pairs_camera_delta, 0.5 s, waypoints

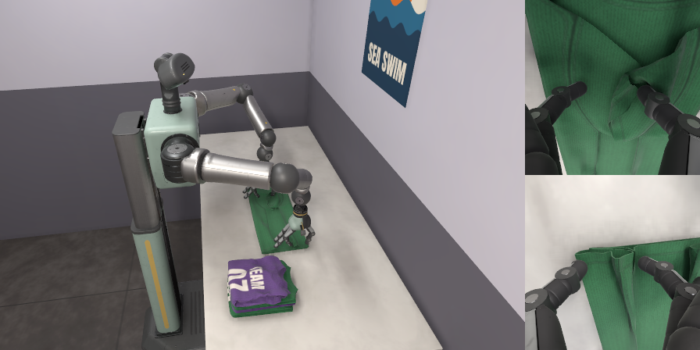R 154 284 1603, 1 87 50, -99 8 -12, 55, tips 0 -37 145, 23 103 129, 0 36 147, -23 96 135. L 14 96 1897, 1 84 54, 99 -9 12, 54, tips 0 37 145, 23 -102 129, 0 -36 147, -23 -102 129. Base. Camera 1939, -1 -84 -54

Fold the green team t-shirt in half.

R: position x=-76 y=-15 z=-22 rotation rx=-2.0 ry=-7.0 rz=+11.8 grip=+1 thumb thumb_x=+0 thumb_y=+0 thumb_z=+0 index index_x=+0 index_y=+0 index_z=+0 middle middle_x=+0 middle_y=+1 middle_z=+0 ring ring_x=+0 ring_y=+4 ring_z=-4 | L: position x=-62 y=-15 z=-22 rotation rx=-2.0 ry=-7.2 rz=+11.2 grip=+1 thumb thumb_x=+0 thumb_y=+1 thumb_z=+0 index index_x=+0 index_y=+0 index_z=+0 middle middle_x=+0 middle_y=+0 middle_z=+0 ring ring_x=+0 ring_y=+0 ring_z=+0
